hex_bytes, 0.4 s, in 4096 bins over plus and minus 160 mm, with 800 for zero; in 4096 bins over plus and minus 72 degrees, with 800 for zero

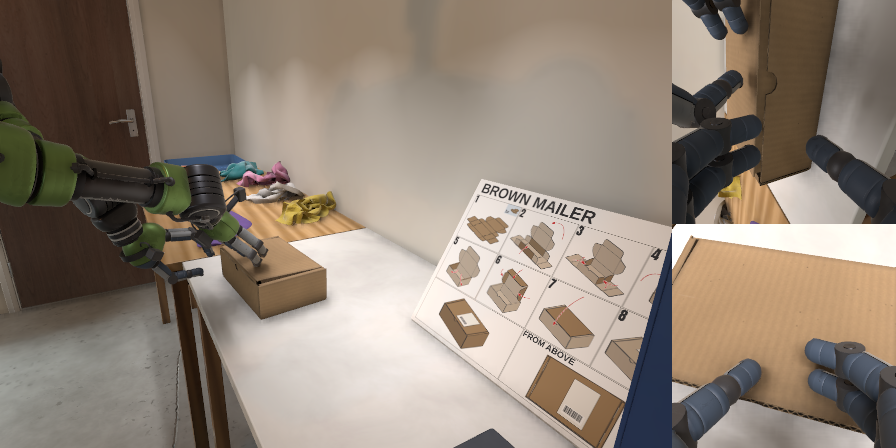R -181 338 801, 41 76 50, 77 0 -64, 30, tips 0 -24 146, 12 22 147, -12 23 146. L -283 352 798, 73 50 46, -42 87 -26, 30, tips 0 24 145, 12 -23 146, -12 -23 147. Base. Camera 1222, 0 32 95, 100 1 0

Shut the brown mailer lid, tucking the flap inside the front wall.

7D37F8831800800800C44800800800800800800800800800800800800800800800C30800800800800800800800800800800800800
